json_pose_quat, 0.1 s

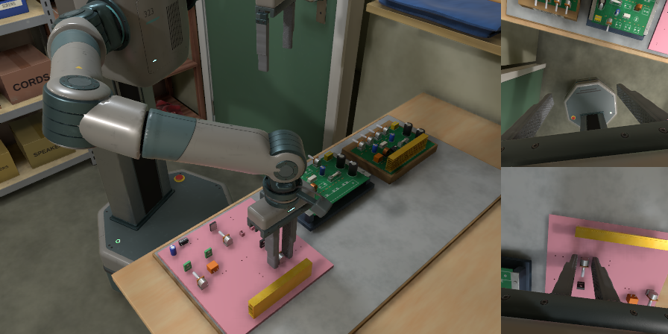R 675 -404 36, 0 0 -100, -38 -93 0, 29. L 472 -2 265, 0 0 -100, 0 -100 0, 128. Base. Camera 910 -940 753, -37 67 -64, 88 47 -2
{"right": {"position": [0.675, -0.404, 0.036], "rotation": [0.001, 0.981, -0.192, -0.001], "gripper": 0.029}, "left": {"position": [0.472, -0.002, 0.265], "rotation": [0.001, -1.000, 0.000, 0.001], "gripper": 0.128}, "base": [0.000, 0.000, 0.000]}

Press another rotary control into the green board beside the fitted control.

{"right": {"position": [0.675, -0.404, 0.035], "rotation": [0.000, 0.981, -0.192, -0.001]}}
